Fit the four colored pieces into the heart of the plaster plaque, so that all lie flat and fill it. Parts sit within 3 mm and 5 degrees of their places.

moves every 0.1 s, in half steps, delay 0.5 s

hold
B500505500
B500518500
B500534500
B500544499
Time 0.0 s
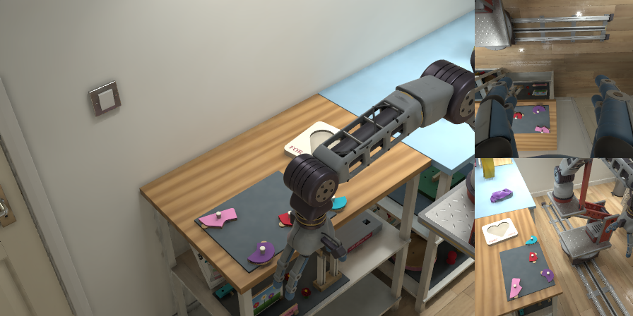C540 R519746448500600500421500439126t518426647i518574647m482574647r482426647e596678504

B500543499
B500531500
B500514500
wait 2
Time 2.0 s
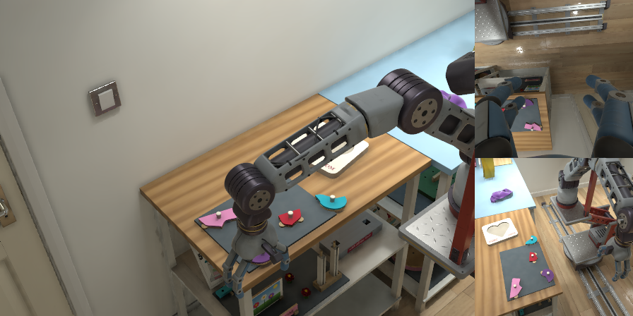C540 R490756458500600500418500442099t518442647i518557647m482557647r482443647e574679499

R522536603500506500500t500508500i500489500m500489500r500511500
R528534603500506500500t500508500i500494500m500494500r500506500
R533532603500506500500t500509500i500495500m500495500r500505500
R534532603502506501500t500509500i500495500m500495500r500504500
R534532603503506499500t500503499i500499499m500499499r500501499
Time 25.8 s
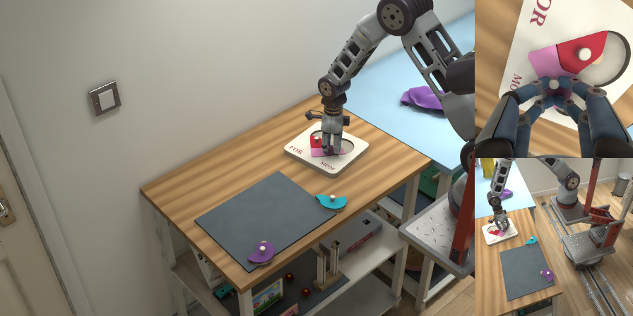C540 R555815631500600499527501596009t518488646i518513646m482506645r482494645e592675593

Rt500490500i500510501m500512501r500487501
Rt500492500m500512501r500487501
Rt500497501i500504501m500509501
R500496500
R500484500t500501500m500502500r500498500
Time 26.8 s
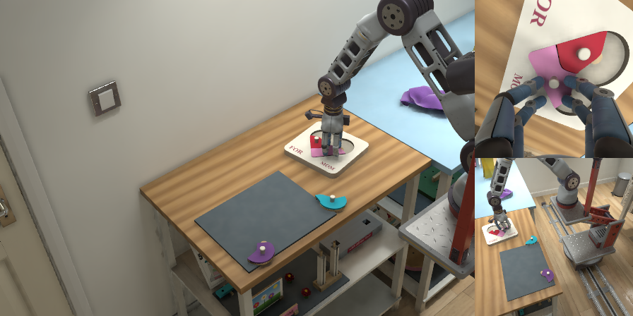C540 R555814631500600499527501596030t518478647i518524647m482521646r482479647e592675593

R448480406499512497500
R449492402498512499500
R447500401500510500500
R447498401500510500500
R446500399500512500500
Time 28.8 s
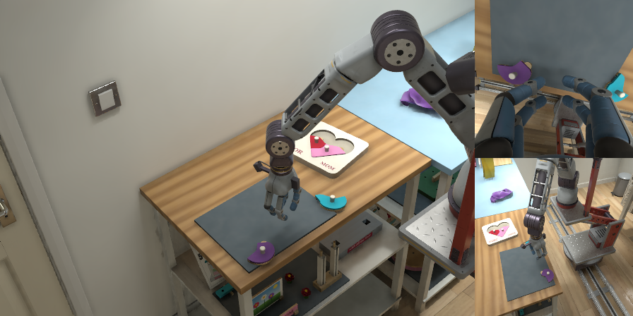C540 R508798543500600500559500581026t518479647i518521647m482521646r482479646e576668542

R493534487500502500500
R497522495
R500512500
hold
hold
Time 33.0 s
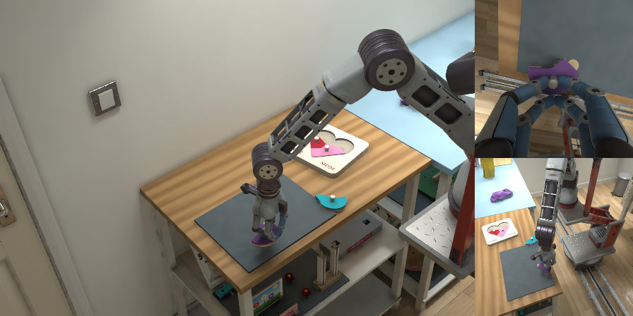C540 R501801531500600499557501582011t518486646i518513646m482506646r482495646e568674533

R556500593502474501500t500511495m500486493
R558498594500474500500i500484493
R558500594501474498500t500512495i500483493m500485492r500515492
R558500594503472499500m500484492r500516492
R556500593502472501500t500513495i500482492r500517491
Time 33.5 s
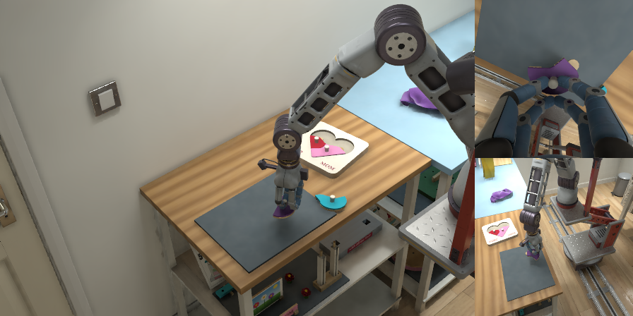C540 R516799556500600499535501594010t518486646i518512646m482506645r482495646e578666546

R556500593500474500500i500481492m500483492
R556500593501474498500
R558500594503474499500
R558500594502474501500
R556500593500474500500
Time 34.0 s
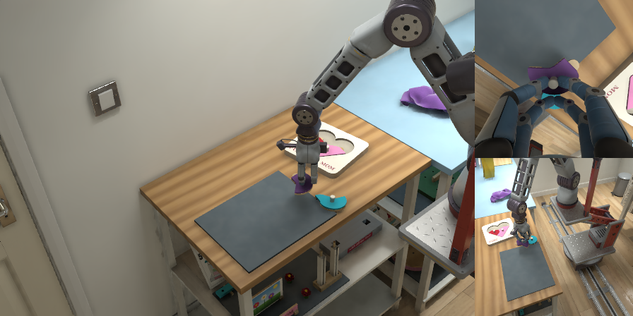C540 R530799578500600500513500599010t518486646i518512646m482506645r482495645e586663558

R556500593501472498500
R556500593503472499500
R556500593502474501500
R555502591502474501500
R554506586501474498500
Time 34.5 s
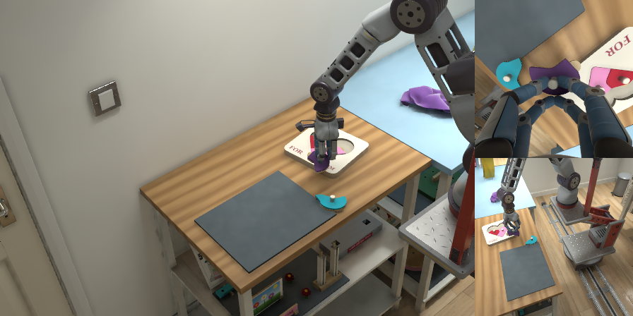C540 R545799603500600500489500599009t518487646i518512646m482506646r482495645e594662571

R547516576501478498500
R538528560503482499500
R523536539502490501500
R514540523
R505534510
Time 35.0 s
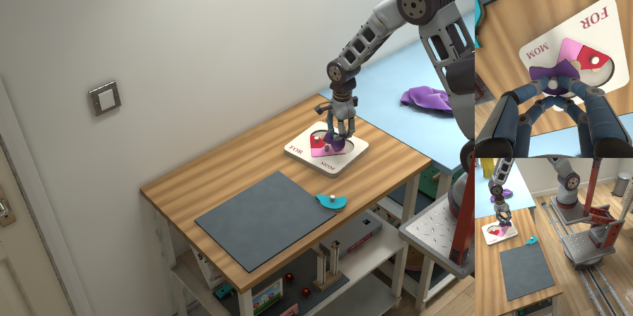C540 R562799630500600500463500593009t518487646i518512646m482506646r482495645e601663584

R501522503
R500510500
R500506500
hold
hold
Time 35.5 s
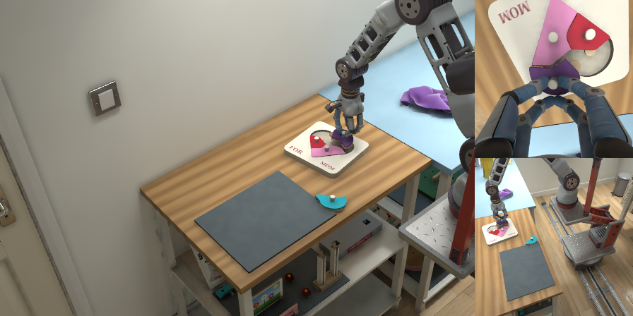C540 R569808642500600500453500588009t518487646i518512646m482506646r482495645e603669595

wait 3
R500500500493498496500
R499500502488498492500
R499502504484498491500t500513494i500483493m500483491
R499500502484498491500
R497504501490498493500
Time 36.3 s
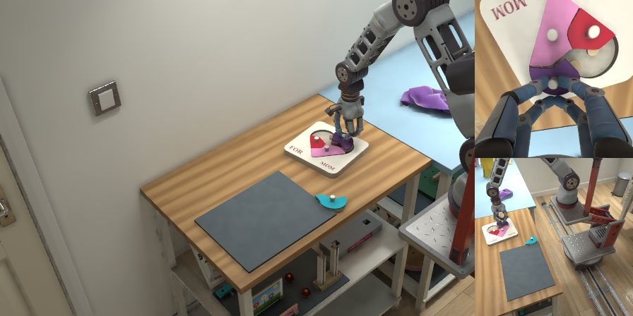C540 R569810642500600501453499588009t518487646i518512646m482506646r482495645e602671596

R498504499495500496500
hold
hold
hold
hold
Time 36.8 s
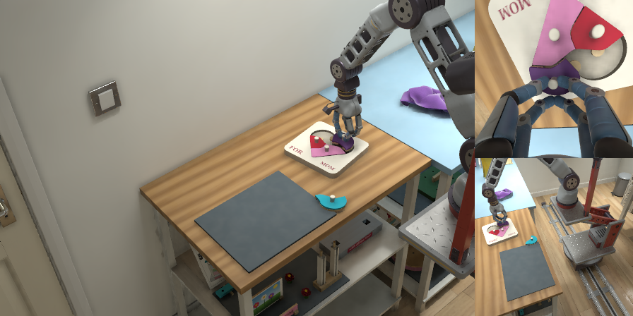C540 R569810643506599490452512587009t518487646i518512646m482506646r482495645e600675600

hold
R502500501
R502502501
R502504501502500501500
R500508500
R500510500
R500512500
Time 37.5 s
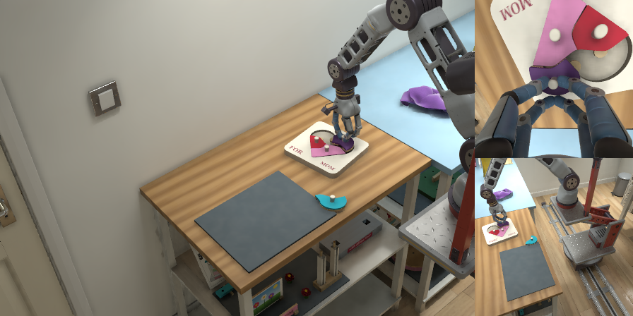C540 R569811642508599488452514587009t518487646i518512646m482506645r482495645e599676600

R500512500
R500512500
R502508501
R503504499
hold
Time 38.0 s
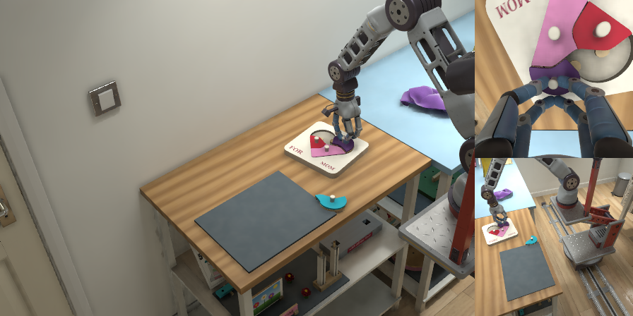C540 R569812643508599489452514587009t518487646i518512646m482506645r482495645e599677601

R500500500
hold
Rt500507497i500491497m500491496r500509496
Rt500501500i500499500m500499500r500501500
R500498500t500499500i500501500m500501500r500499500
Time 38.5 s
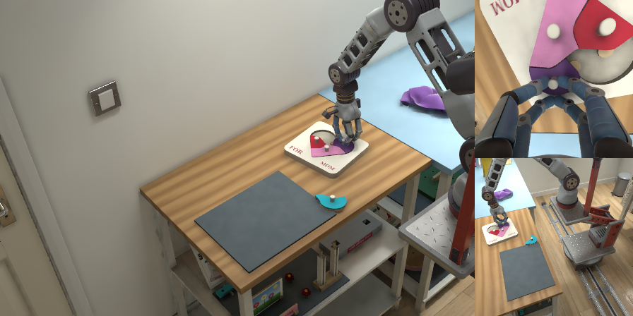C540 R570815643508599489452513587009t518487646i518512646m482506645r482495645e598678602

hold
Rt500499499i500501499m500501499r500500499
Ri500501500r500499500
Rt500495500i500505500m500505500r500495500
Rt500492501i500509500m500512501r500488501
Rt500492501i500509500m500513501r500486501
Rt500496500i500508500
R500500500t500499500i500506500m500505500r500494500
R500492500t500501500i500505500
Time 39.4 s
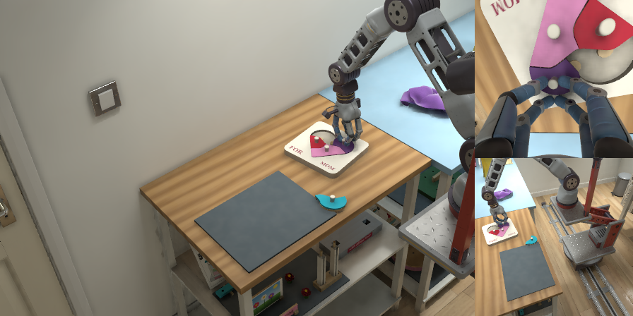C540 R570814642508599489452513587014t518484646i518515646m482508646r482493646e598678602

R499480502
R497466501500502500500i500499501m500501500
R494456500500508500500i500497500
R490448486503522499500t500502500i500498500m500499500r500501500
R486446466503542499500i500496500
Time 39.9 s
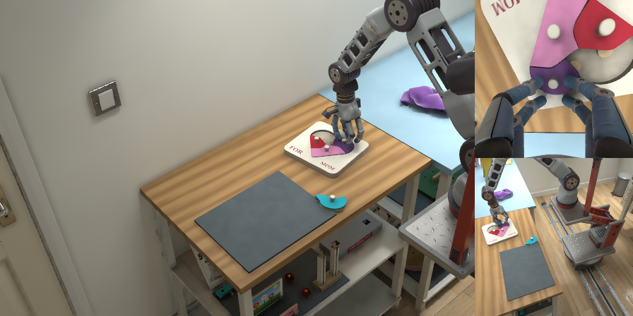C540 R570814642508599489452513587031t518476646i518524646m482521646r482479647e598678602

R481454440503560499500t500504499i500495499m500495499r500506499
R477470421505572497500t500501500i500499500m500499500r500501500
R477484409505576497500i500499500r500501500
R476494404503576499500t500499501r500498501
R476500404501576498500t500499500r500498500
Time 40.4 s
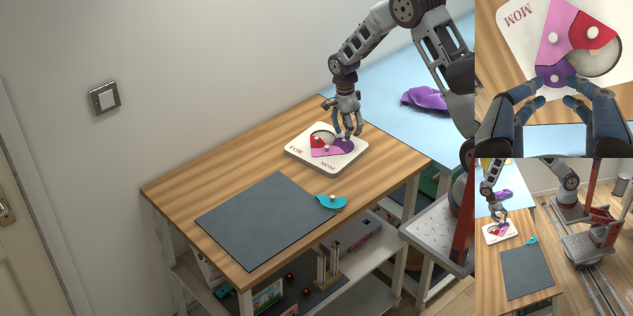C540 R568805642507599489459513590031t518478647i518525646m482522646r482478647e601672597

R476500404501576498500r500499500
R478500405500576500500
R478500405500576500500
R478500405498576499500
R476500404497578501500
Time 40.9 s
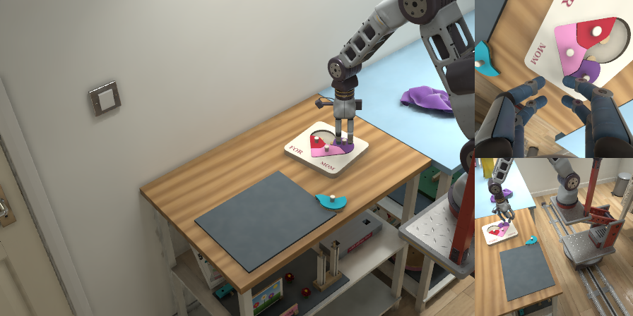C540 R563798621502600490521509597026t518480647i518522646m482520646r482480647e602663583

R477502407496576501500
R478508411496572501500
R480516424496562501500
R485524443496550501500
R488528465496534499500
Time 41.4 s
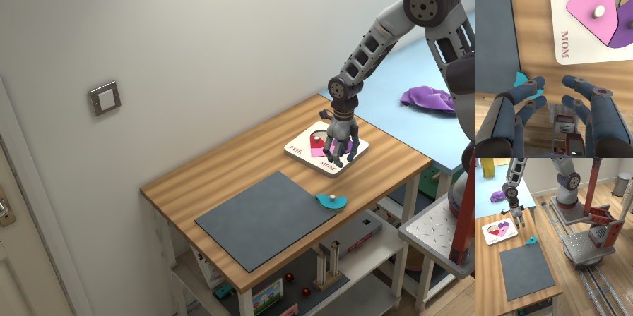C540 R556798596496600492578508561026t518479646i518521646m482521646r482479647e601657569

R492530479498518499500
R495526490
R497520495
R498514499
R500508500
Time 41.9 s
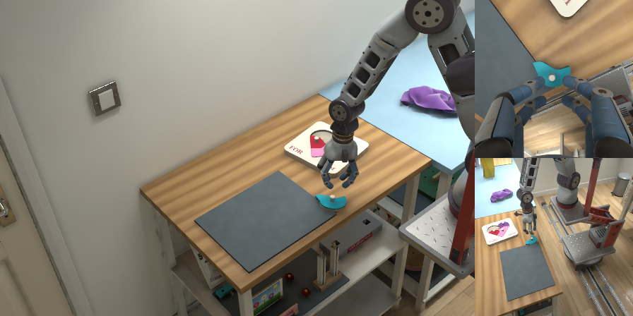C540 R551801574491599493599510506026t518479646i518521646m482521646r482479647e598656559

hold
R500500500
hold
hold
hold
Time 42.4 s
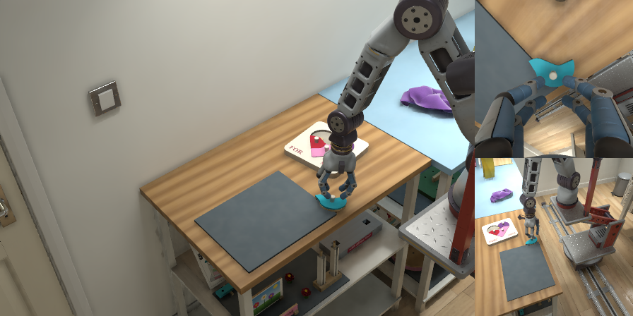C540 R549807571491599493600509498026t518479646i518521646m482521646r482479647e592659560

R497510497499500502500
R495522496497500501500
R497534497
R497536497t500501500i500499500m500499500r500502500
R497528497499500502500t500505500i500496500m500496500r500505500
R498518499
R500508500t500505500i500496500m500496500r500505500
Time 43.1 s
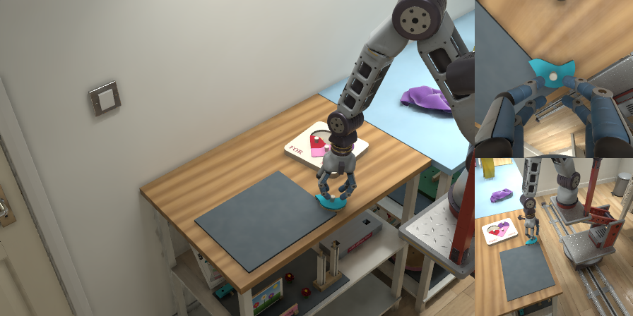C540 R549808571490599493599510498026t518479646i518521646m482521646r482479647e591660560

Rt500505500i500496500m500496500r500505500
Rt500505500i500496500m500496500r500505500
Rt500505500i500496500m500496500r500505500
Rt500499500i500501500m500496500r500505500
Rm500496501r500505500
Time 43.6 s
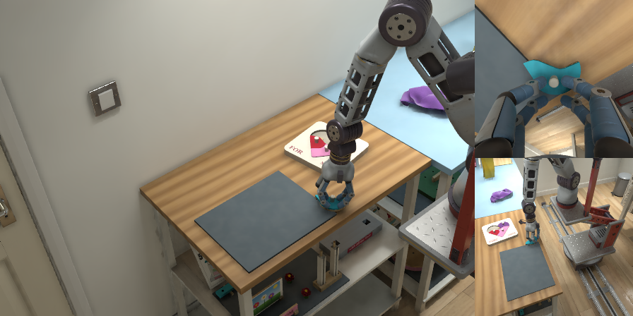C540 R548816570489599491599510498020t518483646i518519646m482518646r482483647e584665563

Rm500496501r500505500
Rm500495500r500505500
Rm500494500
Rt500506498i500492498m500492497r500507497
Rt500502500i500499500m500497499r500502499
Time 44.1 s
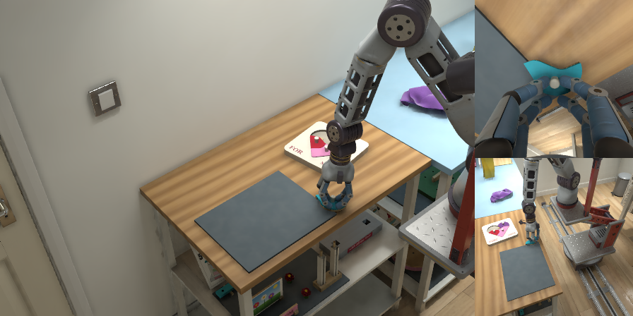C540 R548816570489599491599511498013t518487647i518516647m482512646r482490647e584665563

Rt500501500i500499500m500496499r500503499
Rt500505498i500492497m500489495r500510495
Rt500511495i500484493m500481491r500518491
Rt500514493i500480491m500478488r500522488
Rt500513494i500482492r500521489
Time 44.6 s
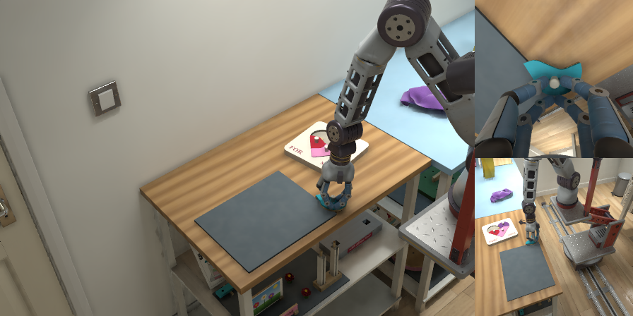C540 R548816570489599491599511498014t518486647i518516646m482507648r482494647e584665563

hold
hold
R500486500
R500470500
R501458503502492501500
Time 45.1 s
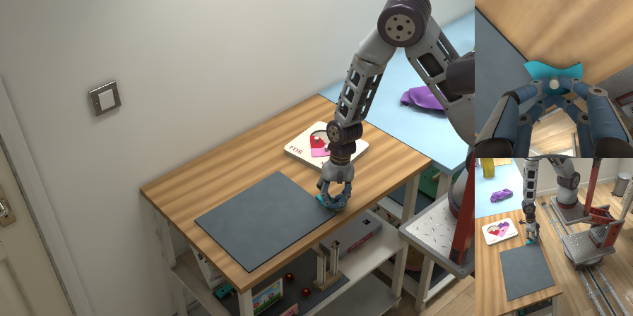C540 R548816570489599491599511498010t518488646i518514645m482506647r482495647e584665563

R501454511502480501500
R502446532504460499500
R503446558508440501500
R504460579508426501500
R504478594508422501500
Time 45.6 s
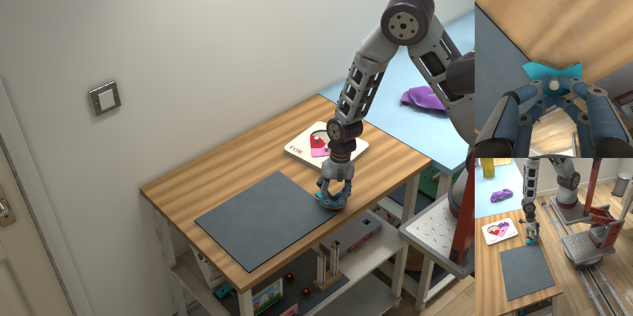C540 R548813570489599491599511498009t518489646i518513645m482506647r482495646e587663562

R506492600509422499500
R508498601509422499500
R506500600507422498500
R507500599506422500500
R507500599504422499500
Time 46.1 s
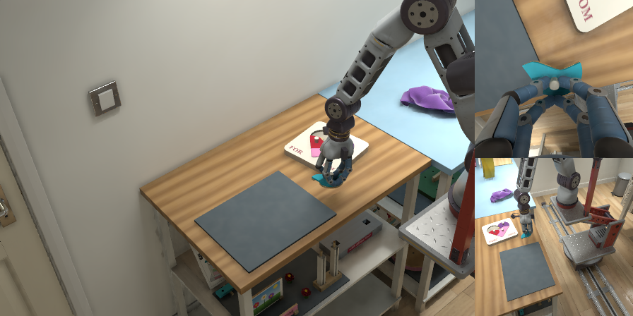C540 R549800581492599493591510539009t518489646i518513645m482506647r482495646e597657563

R508500601505422497500
R506502600505422497500
R507500599503422499500
R506500600503420497500
R507502599503422497500
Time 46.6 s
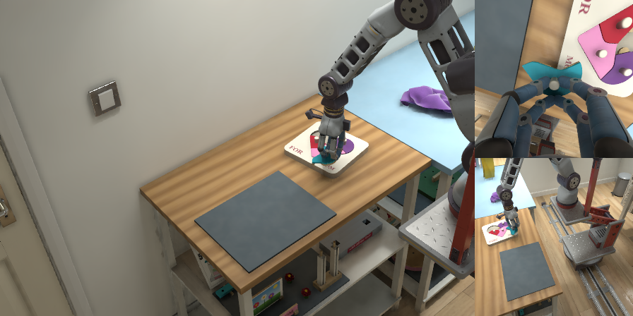C540 R551799608497600495543506590009t518489646i518513645m482506647r482495646e597662575

R506510594501426496500
R505516583499432496500
R503518562501448498500
R502520539500468500500
R501530523500484500500
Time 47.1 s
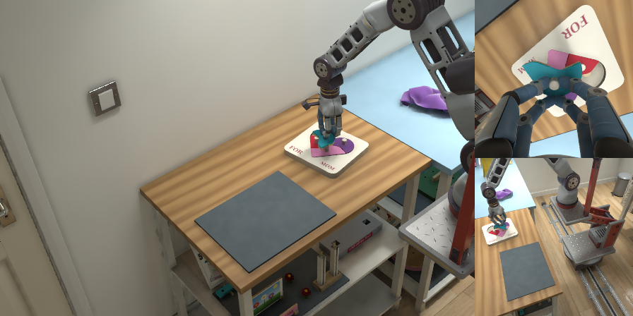C540 R553799635502600497473503596009t518489646i518513645m482506647r482495646e596669588

R501540517
R501532511
R501520503
R500510500502500501500
hold
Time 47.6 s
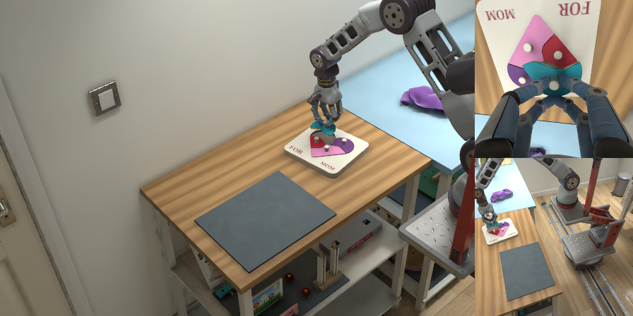C540 R554803654506600499428505569009t518489646i518513645m482506647r482495646e594678599

hold
hold
hold
hold
hold
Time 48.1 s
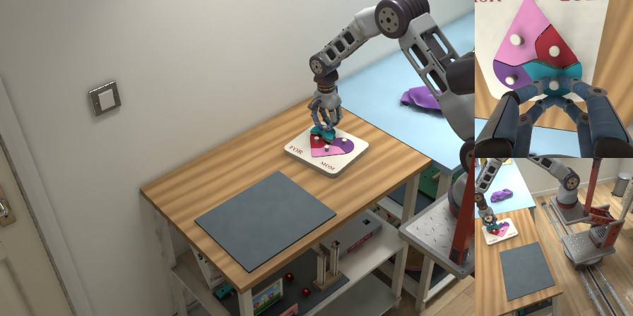C540 R554810657506600499426505568009t518489646i518513645m482506647r482495646e593683603

R501502498502502501500
R501506498504504499500
R501508498504506499500
R500510500
R500508500
R500510500
R500508500
R500510500
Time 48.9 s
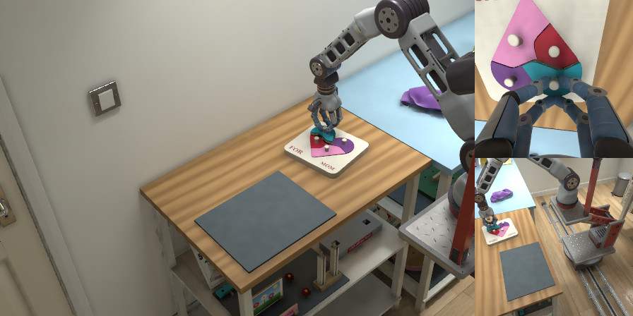C540 R554811656506600501428503569009t518489646i518513645m482506647r482495646e592682602

R500508500
R500510500i500485494
R500512500
hold
hold
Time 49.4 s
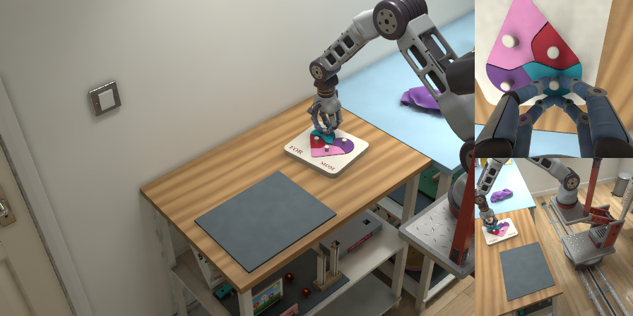C540 R554813656506600502429503570009t518489646i518513645m482506647r482495646e592684603

hold
hold
hold
R500500500t500509496i500488496m500484492r500516492
Rt500503499i500496499m500494498r500506498
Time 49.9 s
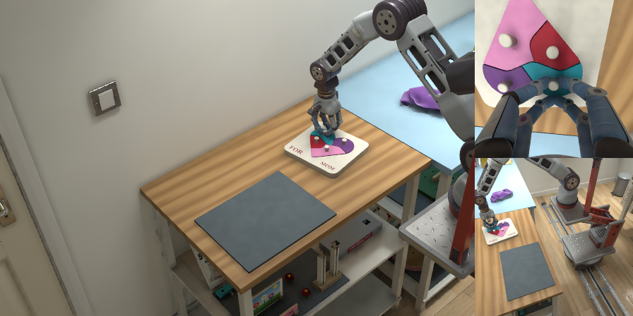C540 R554815656506600501429503570008t518489646i518513645m482506647r482495646e591684604

R500498500t500499500i500501500m500501500r500499500
hold
Rt500499500i500501500
Rm500501500r500500499
Rt500497500i500503500m500502500r500498500
Rt500493500i500508501m500508500r500492500
R500498500t500490500i500513501m500513499r500486500
R500496500t500493500i500510501r500487500
R502486501t500498501i500507501m500508500
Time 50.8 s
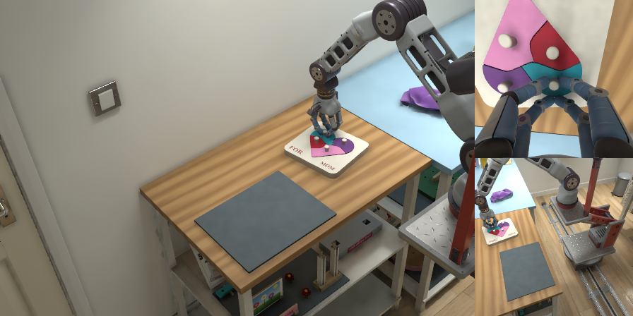C540 R554815656506600502429503570013t518486646i518515645m482508647r482493647e591684604

R500470500t500501500i500501500
R500444500i500498500
R500426500t500498500i500500499m500503500r500497500
R500418500t500494500i500504500m500506500r500494500
R500424500t500491500i500508500m500509500r500491500
R500434500t500491500i500508501m500509500r500491500
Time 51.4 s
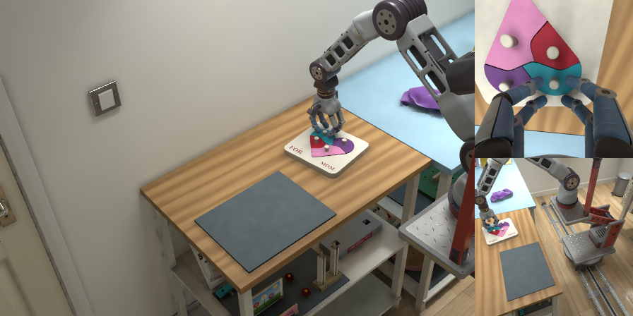C540 R554813656506600502429503570034t518477646i518527646m482520646r482479647e592684603

R500448500i500505500
R500466500i500501500
R500480500i500499500
R500492500
R500496500
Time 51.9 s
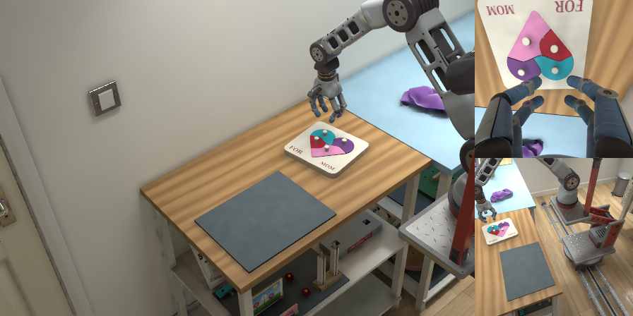C540 R554795656506600502428503570041t518472646i518530646m482527647r482473647e597674597

hold
hold
hold
hold
hold
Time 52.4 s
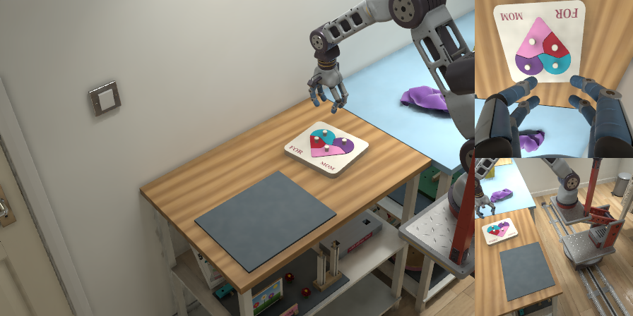C540 R554787656506600502429503570051t518467646i518533647m482533647r482467647e599671594

hold
hold
hold
hold
hold
